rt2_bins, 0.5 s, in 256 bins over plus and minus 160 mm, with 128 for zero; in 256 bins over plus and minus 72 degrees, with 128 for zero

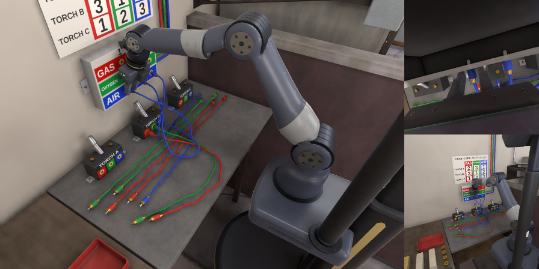R 712 49 207, 37 0 -93, 1 -100 0, 28. Base. Camera 88 620 748, 35 -63 -69, -86 -51 3

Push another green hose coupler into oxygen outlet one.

0 114 134 144 128 128 131 191 128 128 128
